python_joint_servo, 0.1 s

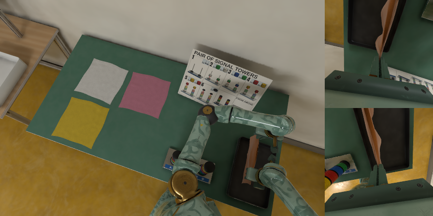R joints 129 -10 -104 88 144 -88 71, 396 119 989, 2 0 -100, 71 -71 2, 2. L joints 96 45 -70 93 137 -135 -37, 542 259 987, 1 0 -100, -71 71 0, 3. Torso joints 252. Base. Camera 18 264 2005, 16 32 -94, 89 -45 0
right.servo_j([2.252, -0.169, -1.821, 1.528, 2.510, -1.540, 1.235])
right.gripper.move(0.002)
left.servo_j([1.671, 0.782, -1.215, 1.632, 2.390, -2.362, -0.646])
left.gripper.move(0.003)
torso.move(0.252)
base.move(0.000, 0.000, 0.000)

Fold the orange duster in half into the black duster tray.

right.servo_j([2.265, -0.167, -1.820, 1.613, 2.488, -1.493, 1.290])
left.servo_j([1.650, 0.831, -1.219, 1.741, 2.395, -2.329, -0.614])
left.gripper.move(0.000)
